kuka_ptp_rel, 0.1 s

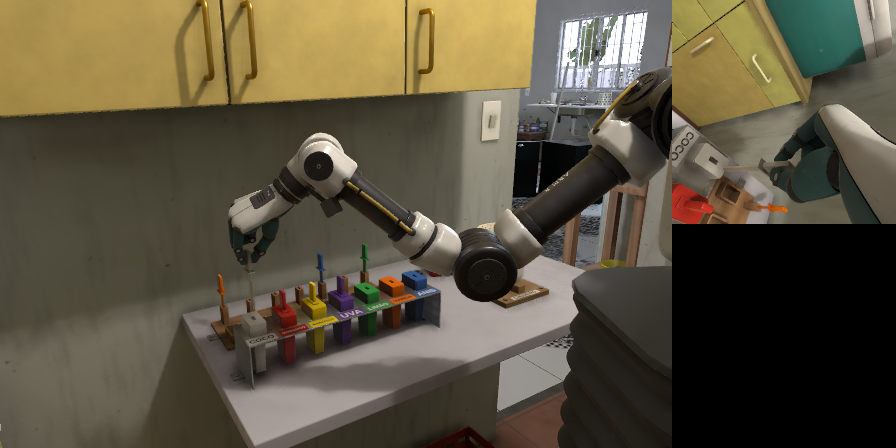R joints 41 5 89 6 -82 -36, 641 -281 220, 26 -34 -90, 88 48 7, 0, tips 15 37 124, 16 55 125, 7 45 63, -10 42 57, -22 42 51. Torso joints 386. Base. Camera 465 527 517, 2 -96 -28, -100 -1 -3

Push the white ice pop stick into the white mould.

PTP_REL {A1 -0.11, A2 -0.37, A3 0.08, A4 -0.36, A5 0.03, A6 0.01}
